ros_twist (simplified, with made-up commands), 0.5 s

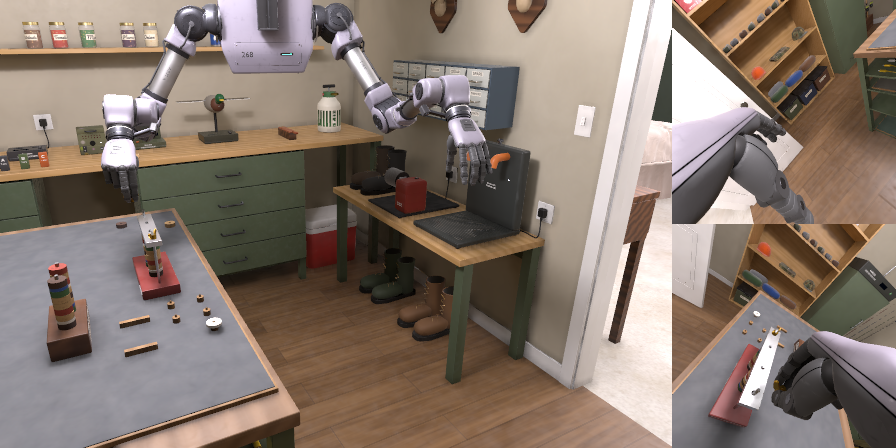R 469 -384 212, 1 0 -100, 100 8 0, 5, tips 16 35 124, 21 54 125, 5 56 126, -12 43 56, -28 40 51. L 592 424 254, 0 0 -100, -100 0 0, 96, tips 15 12 123, 26 -105 124, 5 -106 125, -16 -106 122, -40 -102 103. Base. Camera 1714 -135 584, -91 20 -36, 21 98 0

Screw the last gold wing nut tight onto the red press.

right_twist: {linear: {x: -0.001, y: 0.001, z: -0.011}, angular: {x: 0.00, y: 0.00, z: 0.00}}
right_gripper: {position: 0.000}
right_thumb: {thumb_x: 0.000, thumb_y: 0.000, thumb_z: 0.000}
right_index: {index_x: 0.000, index_y: 0.000, index_z: 0.000}
right_middle: {middle_x: 0.000, middle_y: 0.000, middle_z: 0.000}
right_ring: {ring_x: 0.000, ring_y: 0.000, ring_z: 0.000}
right_little: {little_x: 0.000, little_y: 0.000, little_z: 0.000}
left_twist: {linear: {x: 0.000, y: 0.000, z: 0.000}, angular: {x: 0.00, y: 0.00, z: 0.00}}
left_gripper: {position: 0.096}
left_thumb: {thumb_x: 0.000, thumb_y: 0.000, thumb_z: 0.000}
left_index: {index_x: 0.000, index_y: 0.000, index_z: 0.000}
left_middle: {middle_x: 0.000, middle_y: 0.000, middle_z: 0.000}
left_ring: {ring_x: 0.000, ring_y: 0.000, ring_z: 0.000}
left_little: {little_x: 0.000, little_y: 0.000, little_z: 0.000}
cmd_vel: {linear: {x: 0.001, y: 0.000}, angular: {z: 0.001}}
